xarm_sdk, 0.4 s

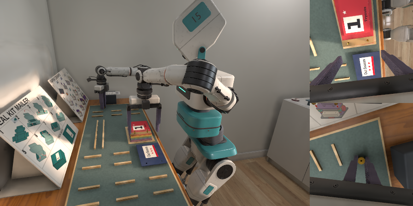R 591 -362 24, 0 0 -100, -38 -92 0, 21. L 379 140 91, 0 0 -100, -100 -3 0, 121. Base. Camera 503 885 505, -21 -91 -35, -98 21 3
right.set_servo_cartesian([591.1, -362.0, 24.4, -180.0, 0.1, -22.5])
right.set_gripper_position(136)
left.set_servo_cartesian([379.1, 140.3, 90.9, -179.8, 0.0, -88.4])
left.set_gripper_position(801)
base.move(0.0, 0.0, 0.0)

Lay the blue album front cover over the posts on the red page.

right.set_servo_cartesian([591.0, -362.0, 24.5, -180.1, 0.2, -22.5])
right.set_gripper_position(84)
left.set_servo_cartesian([364.5, 218.1, 68.4, -179.9, 0.1, -88.5])
